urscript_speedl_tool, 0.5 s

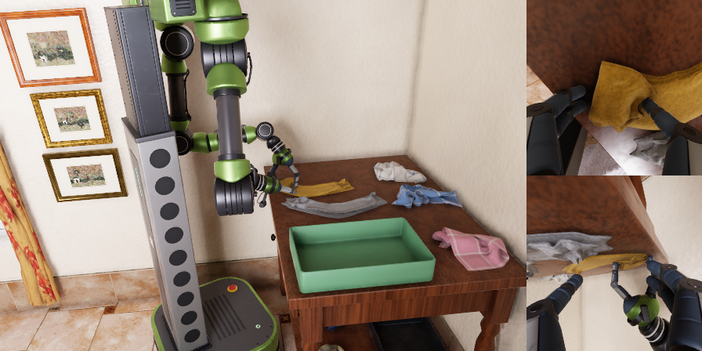R 31 719 1357, 41 56 72, -87 0 49, 90, tips 0 -54 145, 12 53 147, -12 53 147. L 51 762 1495, 6 100 -3, 87 -7 -48, 79, tips 0 48 146, 12 -48 147, -12 -47 146. Base. Camera 1542, -2 43 90, 100 5 0

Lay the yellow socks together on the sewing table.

speedl(in_tool([0.000, 0.000, 0.000, 0.00, 0.00, 0.00]), a=5) # right
rq_move(73) # right
set_thumb([0.000, 0.000, 0.000]) # right
set_index([0.000, 0.000, 0.000]) # right
set_middle([0.000, 0.000, 0.000]) # right
speedl(in_tool([0.002, -0.009, -0.002, 0.01, 0.01, 0.01]), a=5) # left
rq_move(172) # left
set_thumb([0.000, -0.015, 0.000]) # left
set_index([0.000, 0.017, 0.000]) # left
set_middle([0.000, 0.015, 0.000]) # left
set_base([0.000, 0.000, 0.000])
